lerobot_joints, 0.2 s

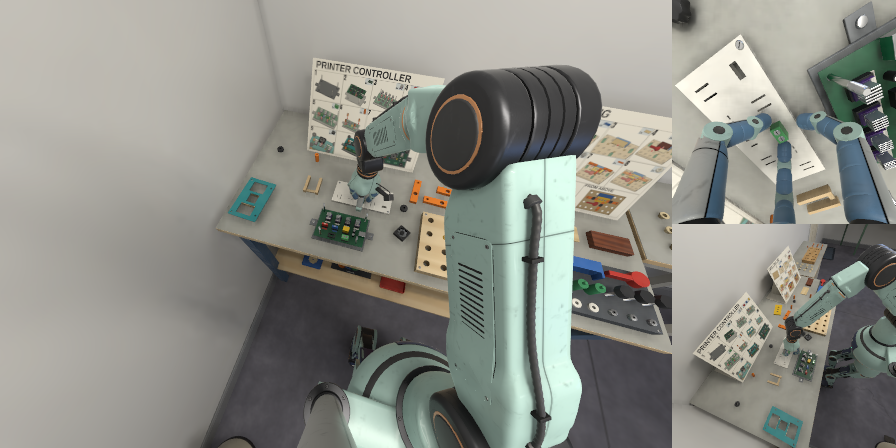R joints -28 40 95 -5 40 -88, 457 260 25, 0 0 -100, -50 87 0, 34, tips 0 -25 147, 22 12 146, -21 13 147. Torso joints 288. Base. Camera 32 227 669, 44 13 -89, 28 -96 0
{"j1.pos": -28.5, "j2.pos": 39.6, "j3.pos": 94.7, "j4.pos": -4.8, "j5.pos": 39.6, "j6.pos": -87.9, "grip.pos": 24, "thumb_x.pos": 0.0, "thumb_y.pos": -25.0, "thumb_z.pos": 146.9, "index_x.pos": 21.7, "index_y.pos": 12.3, "index_z.pos": 146.4, "middle_x.pos": -21.2, "middle_y.pos": 12.8, "middle_z.pos": 146.8, "t1.pos": 288.2, "forward.pos": 0.0, "left.pos": 0.0, "turn_left.pos": 0.0}

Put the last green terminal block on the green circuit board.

{"j1.pos": -28.5, "j2.pos": 39.6, "j3.pos": 94.8, "j4.pos": -4.9, "j5.pos": 39.4, "j6.pos": -87.9, "grip.pos": 23, "thumb_x.pos": 0.0, "thumb_y.pos": -22.0, "thumb_z.pos": 146.9, "index_x.pos": 19.8, "index_y.pos": 11.3, "index_z.pos": 146.4, "middle_x.pos": -19.2, "middle_y.pos": 11.3, "middle_z.pos": 146.8, "t1.pos": 288.3, "forward.pos": -0.1, "left.pos": 0.0, "turn_left.pos": 0.0}
